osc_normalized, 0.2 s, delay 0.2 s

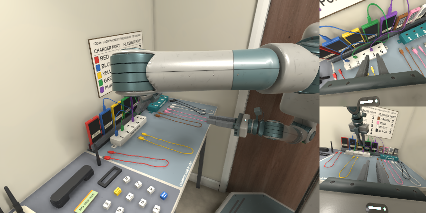R 371 134 113, 96 28 -10, 28 -96 1, 26. L 663 329 131, 56 4 -83, 5 -100 -2, 27. Base. Camera 7 814 569, 64 -61 -46, -69 -72 -1

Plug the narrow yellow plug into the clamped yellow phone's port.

[0.000, 0.000, 0.000, 0.000, 0.000, 0.000, 0.60, -0.019, 0.024, 0.014, 0.077, 0.215, -0.333, 0.58, 0.000, 0.000, 0.000]
